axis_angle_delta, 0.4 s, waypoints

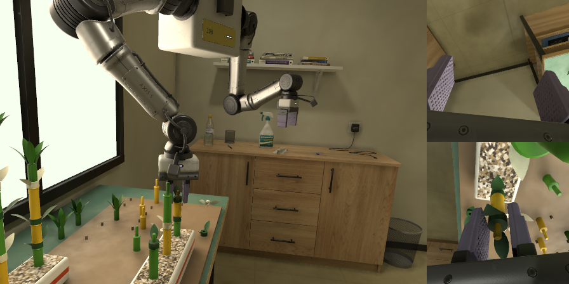R 278 -411 170, 0 0 -100, -66 -75 0, 25. L 273 264 309, 0 0 -100, 0 -100 0, 94. Base. Camera 758 -923 441, -58 79 -18, 80 60 4

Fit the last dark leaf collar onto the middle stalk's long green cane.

right position: 0.0 0.1 1.2; rotation: -0.64 0.72 -0.27 0.1; gripper: 3.1
left position: 0.0 0.0 0.0
base: 0.0 0.0 0.0
